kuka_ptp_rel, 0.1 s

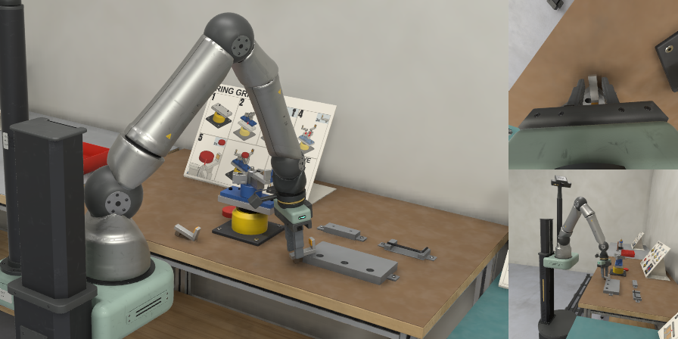R joints 39 32 18 122 -30 22 38, 457 -188 887, 12 -8 -99, 58 82 1, 32. Torso joints 553. Base. Camera -1106 -1050 1691, 80 50 -32, 55 -84 4

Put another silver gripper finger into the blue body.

PTP_REL {A1 -0.06, A2 0.17, A3 -0.04, A4 -0.19, A5 -0.03, A6 0.02, A7 0.02}
